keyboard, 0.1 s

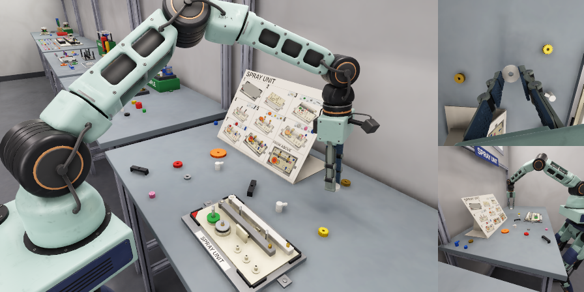R 293 424 605, 10 99 -8, -60 0 -80, 32. Base. Camera 525, -1 47 88, 100 1 0

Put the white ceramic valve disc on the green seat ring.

> a24 r1 s4 e4 x32
